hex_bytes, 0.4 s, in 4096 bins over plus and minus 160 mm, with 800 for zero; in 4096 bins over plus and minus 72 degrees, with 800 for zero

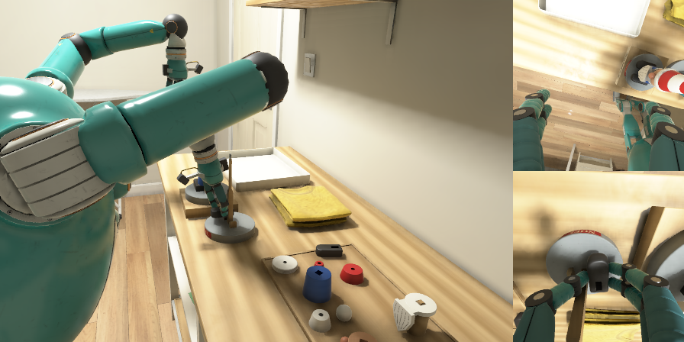R -78 442 882, 23 97 11, -40 -1 92, 23, tips 0 -20 144, 12 20 146, -12 19 146. L -232 236 1146, 0 100 0, 52 0 -86, 126, tips 0 75 145, 12 -74 147, -12 -74 147. Base. Camera 499, 1 35 93, 100 -3 0

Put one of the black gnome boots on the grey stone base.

81A7FF870800800800EF5800800800800800800800800800800800800800800800000800800800800800800800800800800800800
